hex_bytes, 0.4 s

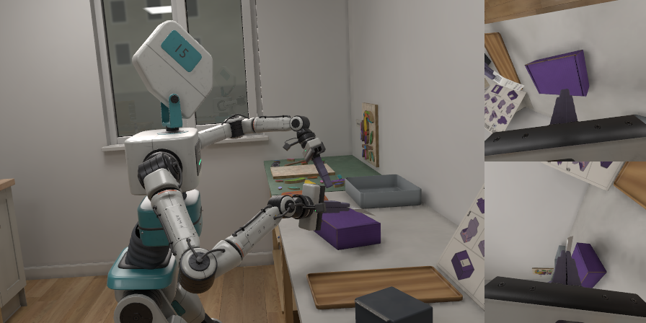R 286 392 1341, 78 21 58, -17 98 -13, 0. L 295 389 1644, 32 86 -40, -7 45 89, 0. Base. Camera 559, -1 17 99, 100 7 0

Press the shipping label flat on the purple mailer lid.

4B179DA7680AA6F87CFF671478E8C28127F67DFFFF800800800
